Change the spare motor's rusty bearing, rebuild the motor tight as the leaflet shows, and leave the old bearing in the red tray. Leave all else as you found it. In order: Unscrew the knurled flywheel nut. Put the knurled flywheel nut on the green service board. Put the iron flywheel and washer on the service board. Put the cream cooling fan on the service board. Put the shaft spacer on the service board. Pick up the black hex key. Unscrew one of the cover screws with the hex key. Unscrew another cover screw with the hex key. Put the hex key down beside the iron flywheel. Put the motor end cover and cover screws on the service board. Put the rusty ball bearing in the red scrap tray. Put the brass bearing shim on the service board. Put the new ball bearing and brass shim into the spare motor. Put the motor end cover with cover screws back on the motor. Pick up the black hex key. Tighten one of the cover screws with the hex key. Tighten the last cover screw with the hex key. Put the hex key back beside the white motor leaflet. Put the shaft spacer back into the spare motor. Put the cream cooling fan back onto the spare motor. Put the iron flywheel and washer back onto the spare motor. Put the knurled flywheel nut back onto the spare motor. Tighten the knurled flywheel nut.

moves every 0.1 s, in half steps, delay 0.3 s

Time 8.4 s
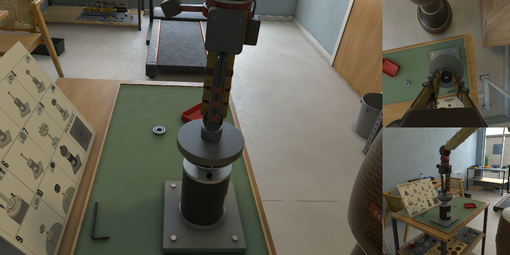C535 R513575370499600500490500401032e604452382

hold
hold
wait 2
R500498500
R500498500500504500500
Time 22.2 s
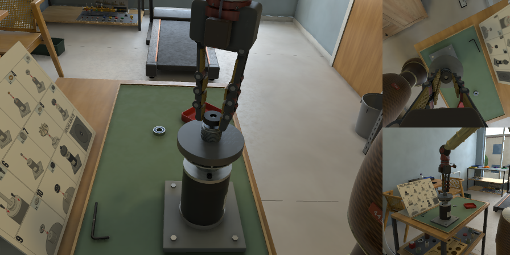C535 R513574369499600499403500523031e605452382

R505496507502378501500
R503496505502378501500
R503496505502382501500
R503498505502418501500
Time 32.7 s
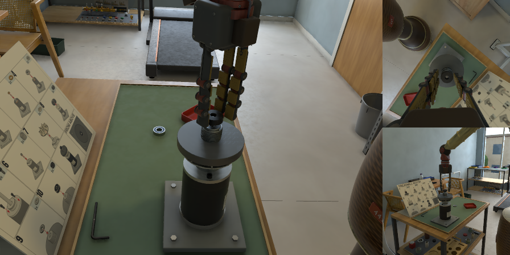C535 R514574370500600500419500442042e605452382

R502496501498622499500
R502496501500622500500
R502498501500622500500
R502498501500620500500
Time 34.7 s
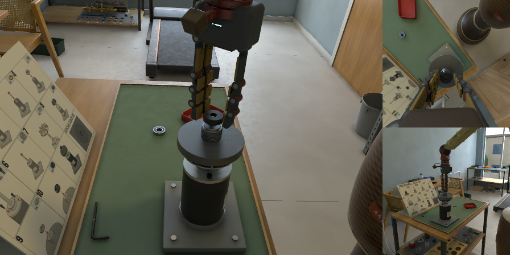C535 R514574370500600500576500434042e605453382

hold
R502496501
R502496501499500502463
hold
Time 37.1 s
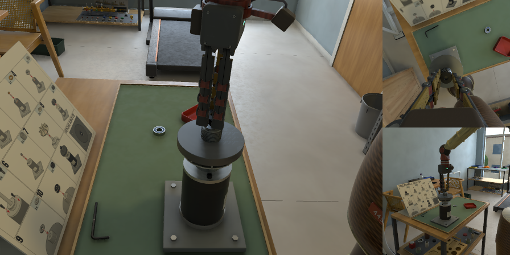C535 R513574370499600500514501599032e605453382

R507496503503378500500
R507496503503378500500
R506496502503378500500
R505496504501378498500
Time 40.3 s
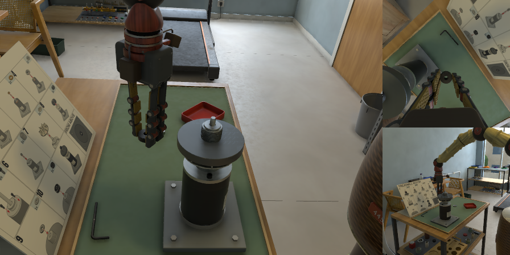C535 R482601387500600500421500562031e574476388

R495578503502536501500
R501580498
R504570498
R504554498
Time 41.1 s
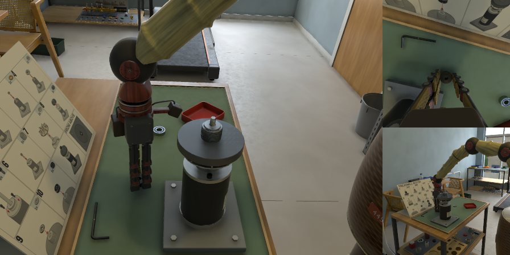C535 R477633389500600500466500594031e561497389

hold
R501498498
R501496498499500502514
hold
hold
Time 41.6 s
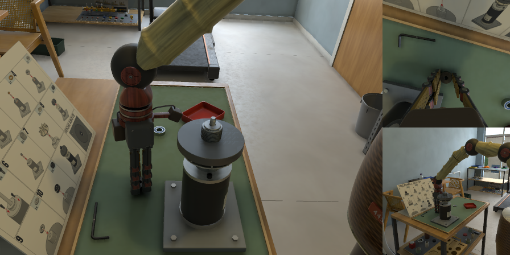C535 R478635389500600500466500594031e560499389

hold
hold
hold
hold
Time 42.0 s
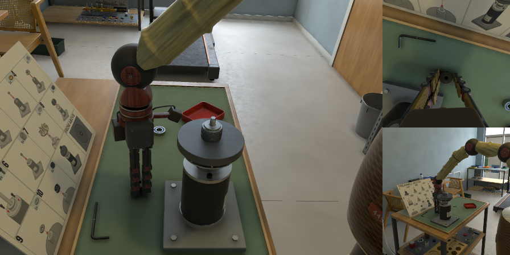C535 R477635389500600499466501594040e560499389

hold
hold
hold
R504496498
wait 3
R503466497
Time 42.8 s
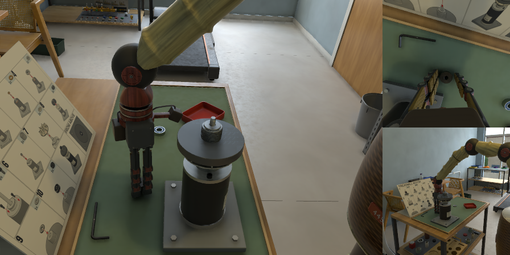C535 R478635388500600499466500594046e560499389

R501434498
R501410498
R506408499501500498504
R508400496501502498500
R513396493500504500500
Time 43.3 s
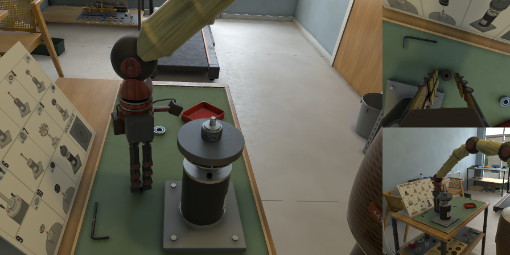C535 R477628388499600499466500594046e562494389

R526386487500508500500
R535376482500512500500
R542374477500512497500
R547378474500512497500
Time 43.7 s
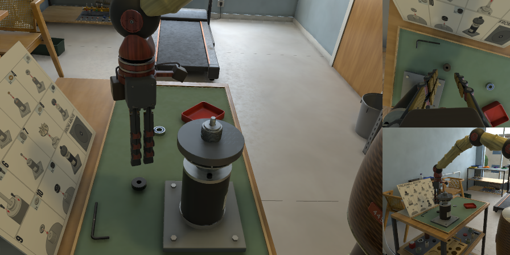C535 R479608388499600500467500594046e569483389

R563392466500512497500
R580408459500512497500
R597436450500512497500
R604460445500512497500
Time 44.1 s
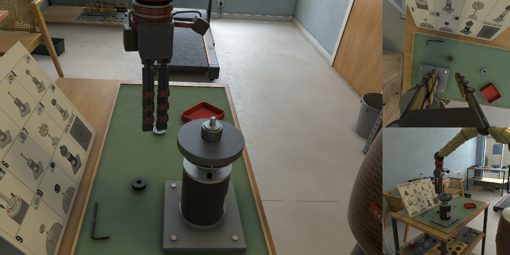C535 R487583384499600500475500597050e583467387

R587482452500510497500
R560492467498508499500
R531500484
hold
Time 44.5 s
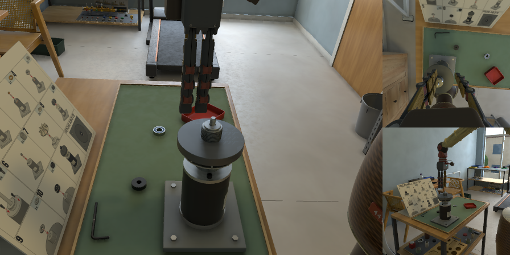C535 R506569374499600500484500599050e601454384

hold
hold
hold
hold
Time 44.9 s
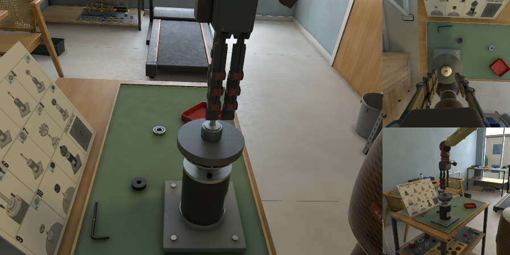C535 R514568370499600500487500599050e607451383

hold
hold
hold
hold
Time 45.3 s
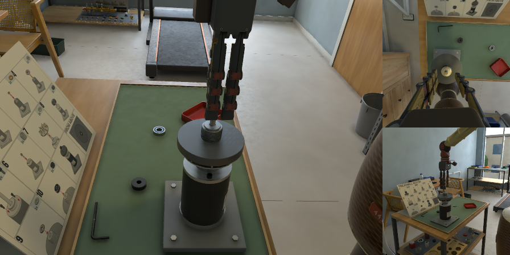C535 R514568370500600499487501599050e607451383

hold
R503498503
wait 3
R502524501
R502550501
R502562501
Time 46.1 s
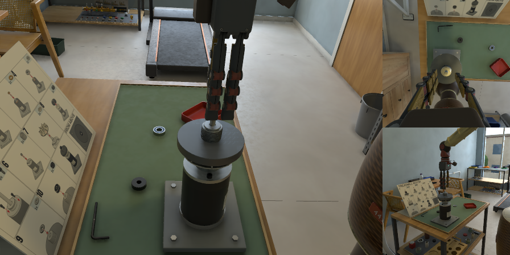C535 R514569370500600499487501599050e607451383

R499550502502500501500
R503528503
R504506501
hold
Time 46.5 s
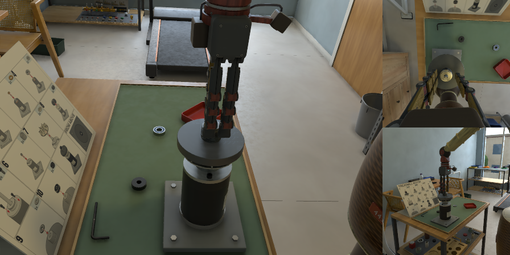C535 R513577370500600500487501599050e603454382

R502496501500498500460
R500498500500498500460
R500498500500500500460
hold
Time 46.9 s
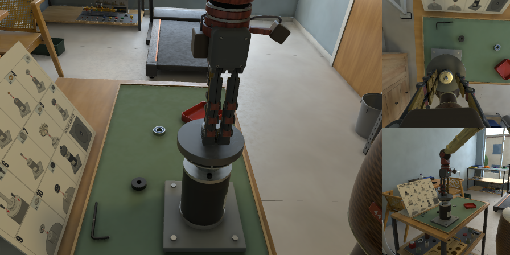C535 R514581370500600500487500599050e602455382

hold
R503496503500500500460
R502496501500500500460
R502498501500500500465
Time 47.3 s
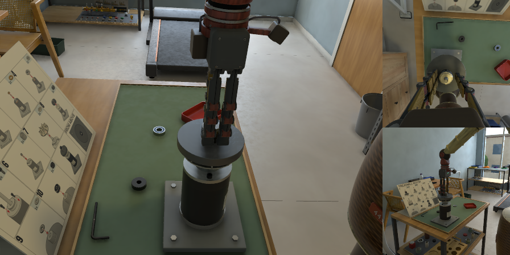C535 R513581370500600500487500599046e602455382

hold
hold
hold
hold
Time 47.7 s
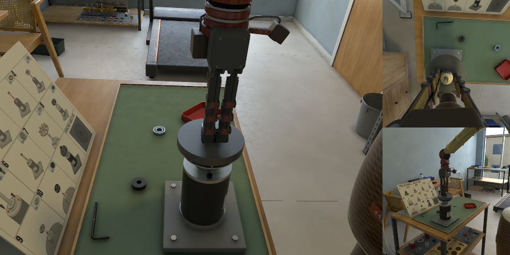C535 R514581370500600500487500599035e602455382

hold
hold
R502468501
R503436503
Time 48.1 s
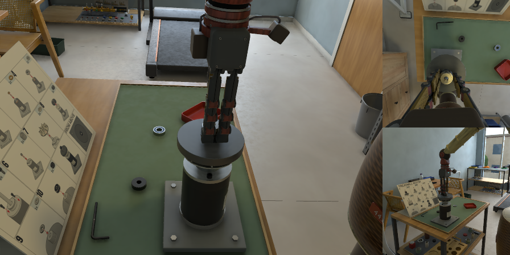C535 R514581370500600500487500599034e602455382

R502404504
R500394510
R492410532500504503500
R478446556499506502500
R463492584500510500500
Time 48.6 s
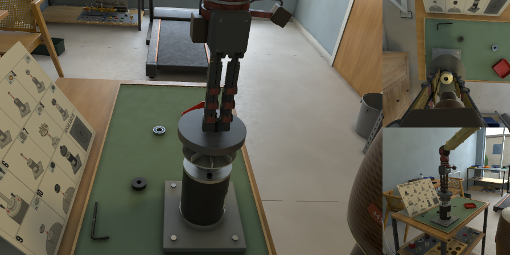C535 R513575370501600500487500599034e606452382

R455528600500512500500
R462560595502512501500
R471582580500512503500
R481596562500514503500
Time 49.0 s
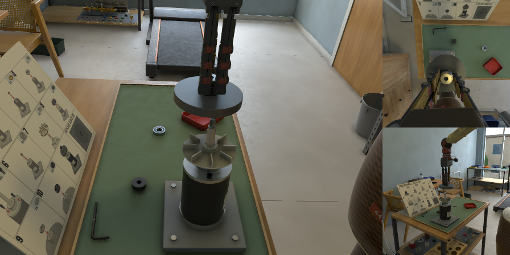C535 R511563378500600500490500599034e606452386

R484600551502514501500
R485604544502512501500
R483608540502512501500
R484608539500512503500
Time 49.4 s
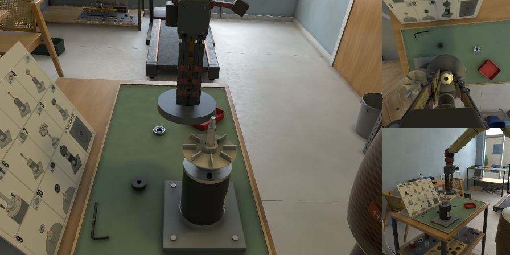C535 R502583398500600499501501600034e594460393

R487606538502512501500
R490588528502508501500
R495568516500506503500
R498544506
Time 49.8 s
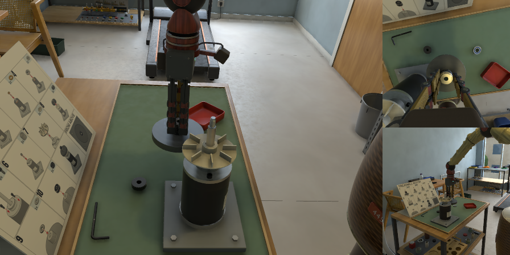C535 R498608407501600500510500600034e580473398

R502526501
R498512499
R500506497
R501502498500500500500
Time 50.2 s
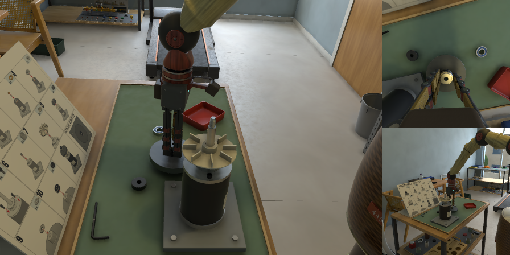C535 R497627412500600500515500599034e572484402

hold
hold
R500490500
hold
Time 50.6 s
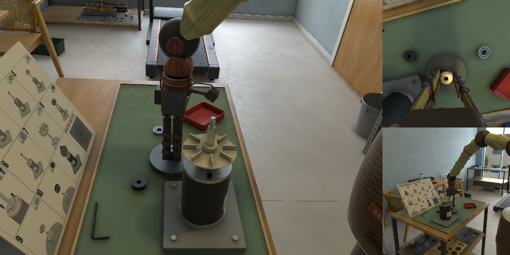C535 R496630412500600500515500599034e571486402

hold
hold
R504486498500500500500
hold
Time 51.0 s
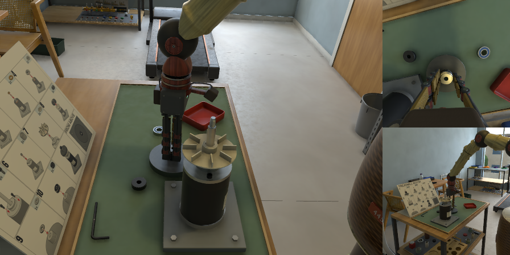C535 R496630412500600500515500599034e571486402

hold
hold
hold
R503496500500500500516
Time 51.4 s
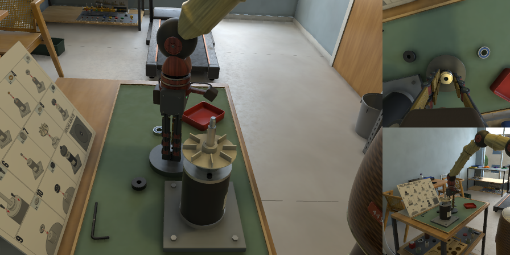C535 R496630412501600500515500599034e571486402

hold
hold
hold
hold
R504496498
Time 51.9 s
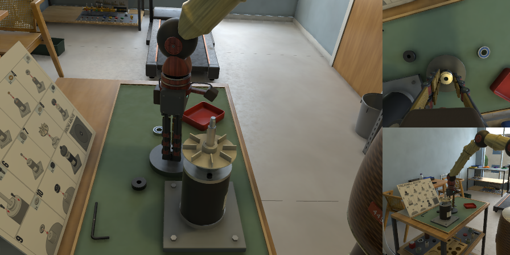C535 R496630412501600500515500599034e571486402

hold
hold
hold
hold
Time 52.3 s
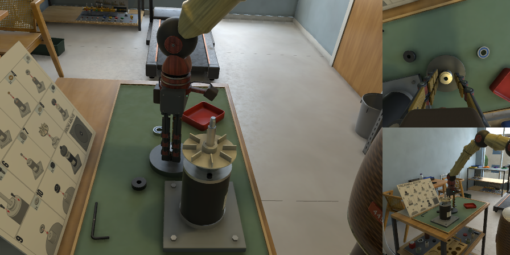C535 R496629413501600500515500599050e571486402

hold
hold
R503496497500500503500
R504496495
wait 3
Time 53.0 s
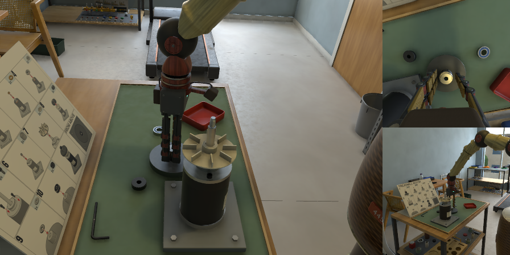C535 R496629412500600500515500599050e571486402

R503476500
R504452498500500500540
R505424494502498501540
R506408487500498500540
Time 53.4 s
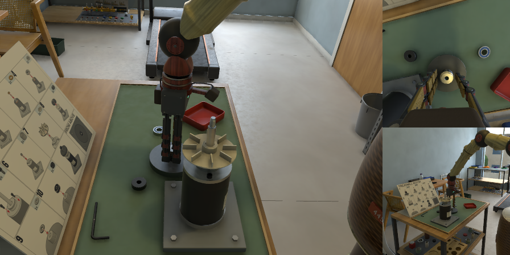C535 R496629412500600500515500599050e571486402

R509392476500496500540
R512384469501492498540
R515380463501490498540
R516378459498492499540
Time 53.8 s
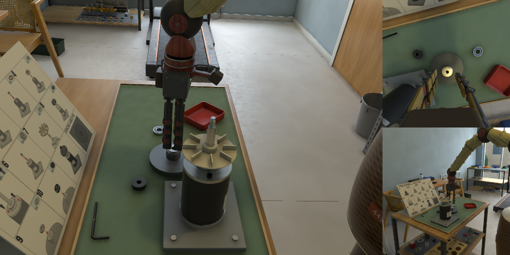C535 R497616411499600500514500599054e577477400

R519380451498492499536
R524386445500490497500
R528402427500490497500
R533422411498490499500
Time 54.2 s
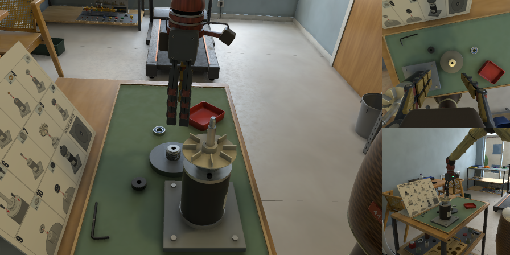C535 R499595405499600500508500600083e588464395

R539452398500490500500
R540476393501492498500
R535494412500494497500
R522498441
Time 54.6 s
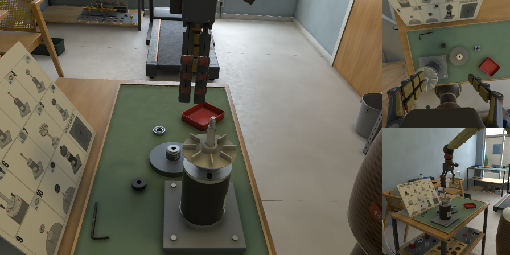C535 R504573392499600500502500600114e600455389

R513498472
R505496494497498500500
hold
hold
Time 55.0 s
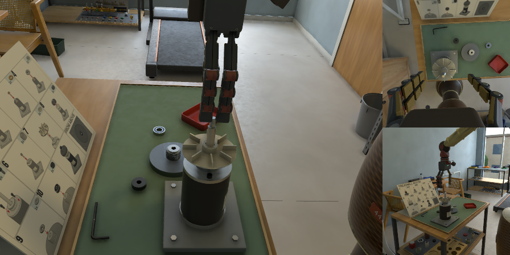C535 R512569371500600501496499600114e606452383

hold
hold
hold
hold
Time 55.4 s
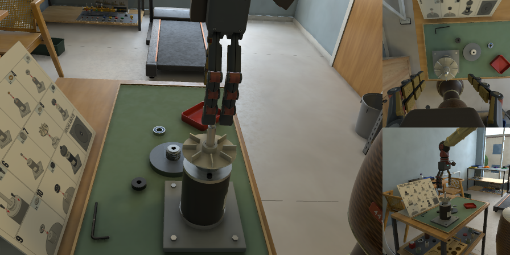C535 R512568370499600500495500600114e606452382

hold
hold
R500498503
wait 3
R504518501
R504542501
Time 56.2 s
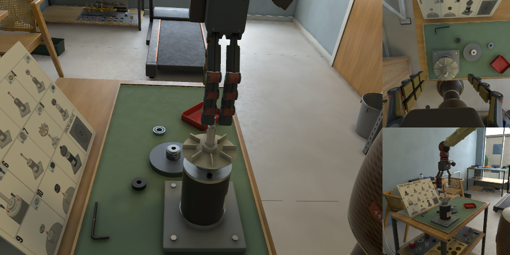C535 R512569370499600500495500600114e606452382

R502558501
R499558502500500500500
R502560501
R503558503
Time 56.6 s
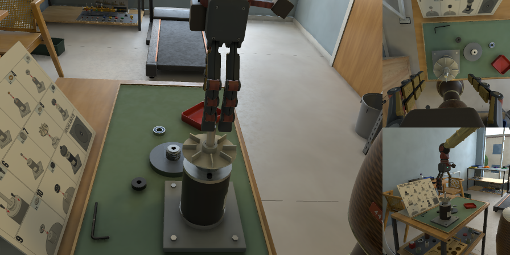C535 R512573370500600500495500600114e604453382

R504550501
R504540501
R502520501
R502504501
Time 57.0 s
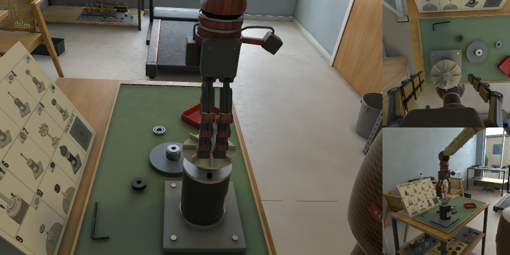C535 R512585370500600500495500600114e598458382

hold
R503496500500500500480
hold
R502498501
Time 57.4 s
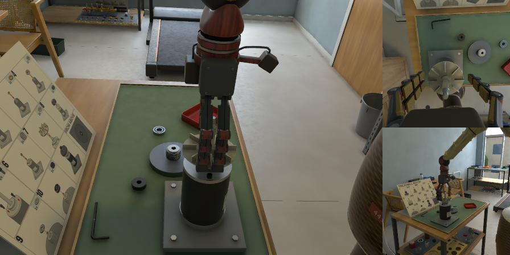C535 R512592370500600500495500600114e596460381

hold
hold
hold
hold
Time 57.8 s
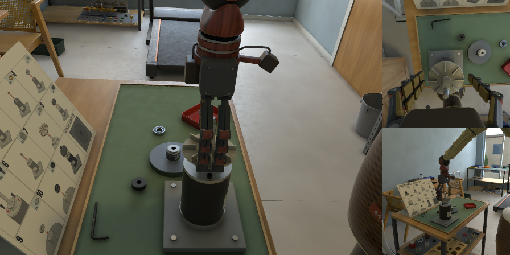C535 R512592370500600500495500600114e596460381

hold
hold
hold
R503498503500500500496
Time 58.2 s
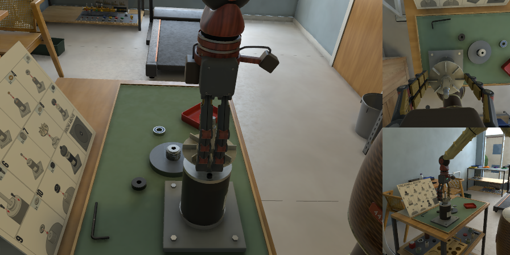C535 R512592370500600500495500600098e596460381

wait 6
R503470503
R503440503
R503414503
R502410504
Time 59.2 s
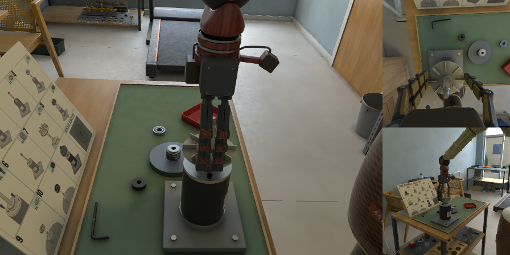C535 R512592370500600500495500600097e596460381

R501414508
R498424519
R488450544500506500500
R479482573500510500500
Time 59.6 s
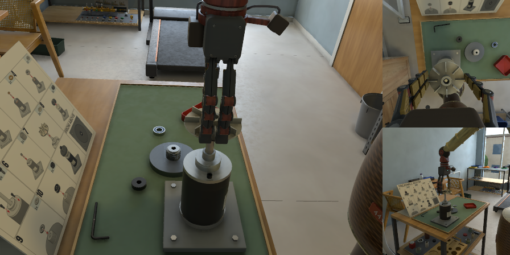C535 R512575370500600500495500600097e603455382

R475514598500514500500
R472530611500514500500
R472544614500514500500
R473554609502514501500
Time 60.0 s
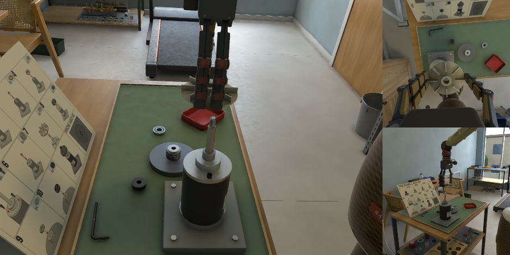C535 R510567379500600500499500600097e605453386

R474560605503516503500
R477560602503516503500
R477560602502514501500
R475562604502514501500
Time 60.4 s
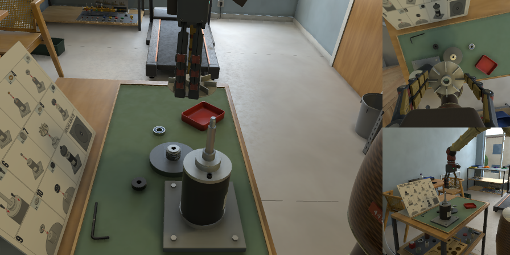C535 R503576402501600499509501600097e596458395

R475562604503514503500
R474560602503514503500
R475560601503514503500
R475560601502516501500
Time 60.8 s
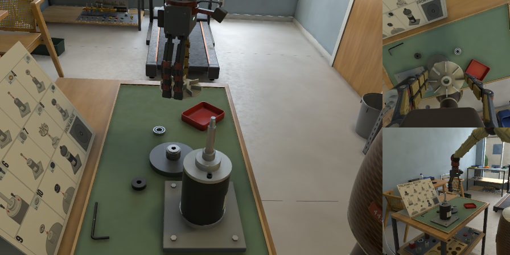C535 R497590424501600499521501598097e586467405

R475562601502516501500
R474562602503514503500
R474562602503514503500
R475558601503514503500
